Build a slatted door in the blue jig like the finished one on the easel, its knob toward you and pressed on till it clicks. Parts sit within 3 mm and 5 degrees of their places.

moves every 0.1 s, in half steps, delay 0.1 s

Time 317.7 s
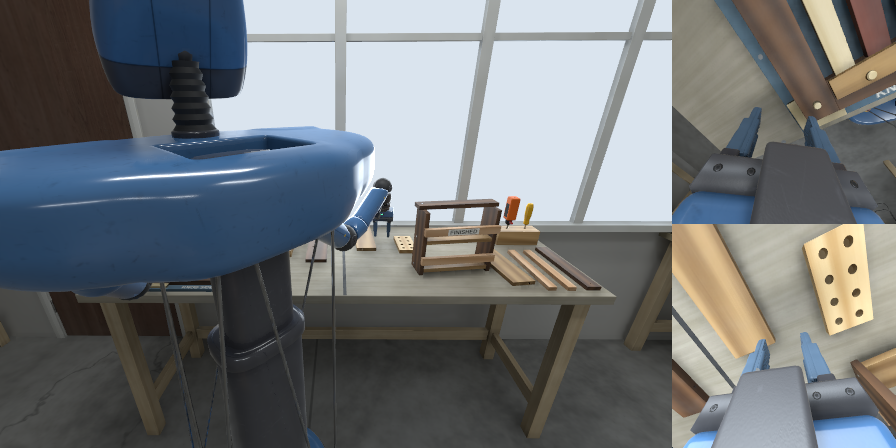C523 R549647564505599509598497482046e505618498 L325646494495599510573511433063e360619423

L495504503 B530499557
B528499554
B522499544
B514499530
B506499513
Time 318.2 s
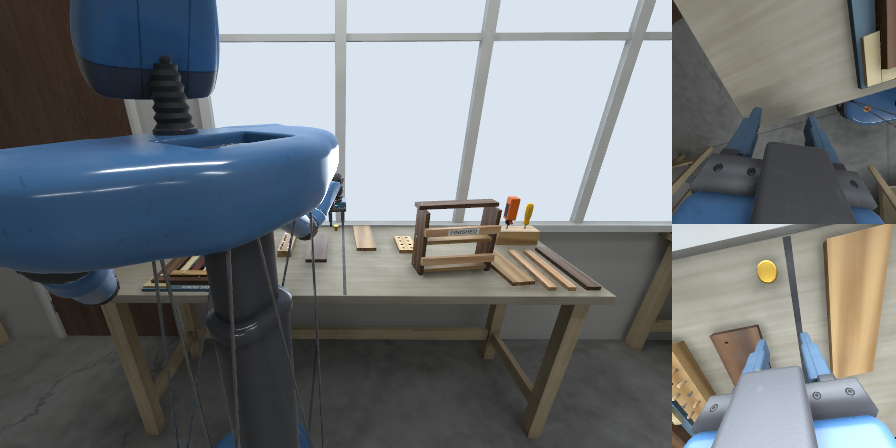C523 R498647593504599509600496502046e470618518 L293647479494599508585510449063e343619416

B505493502
B510481499
B516470500
B518468500
B514476500
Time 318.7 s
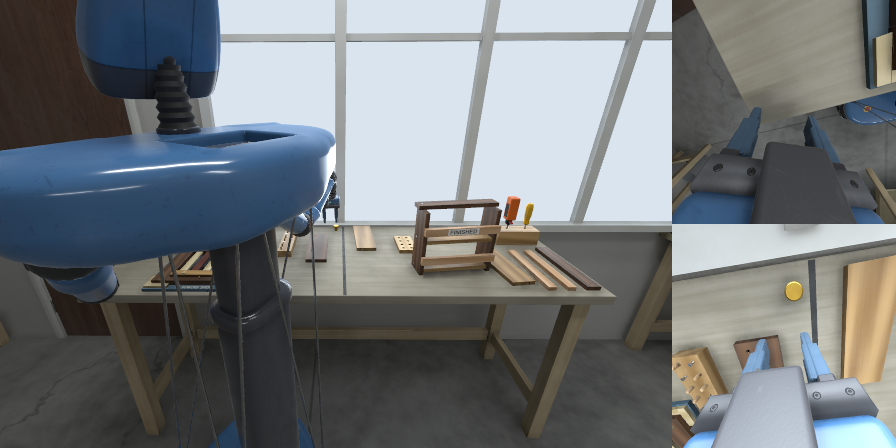C523 R494645602503599510600496504046e466618528 L291646483493599509586511451063e341619423

hold
hold
hold
hold
hold
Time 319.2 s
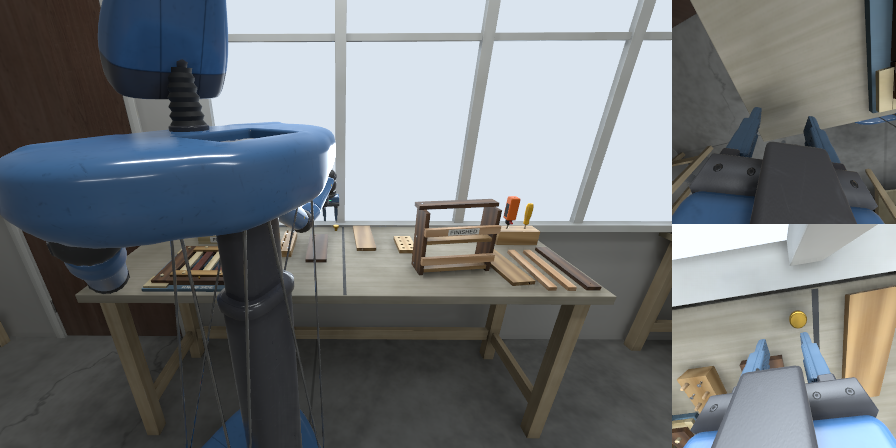C523 R494646609504599510600496504046e466618535 L291646491493599509586510451063e341619430

hold
hold
hold
hold
hold
